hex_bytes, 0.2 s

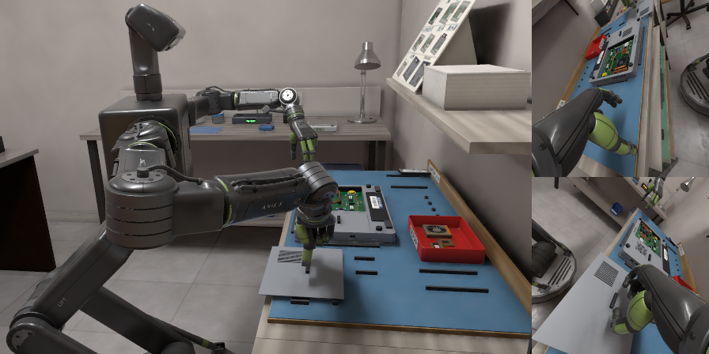R 71 435 796, -1 100 0, 14 0 99, 27, tips 16 18 106, 16 76 108, 6 44 74, -10 40 66, -22 39 60. L 107 403 1437, 0 100 0, -43 0 90, 86, tips 15 3 125, 24 -98 126, 6 -97 125, -10 -40 66, -22 -39 60. Base. Camera 485, -1 31 95, 100 3 0

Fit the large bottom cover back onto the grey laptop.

7FA80080E7FB8027E9B808008008008008008008008008008008008008008008007FB8127FC8008008001AC800800800800800800800800800800800800800800800800800800
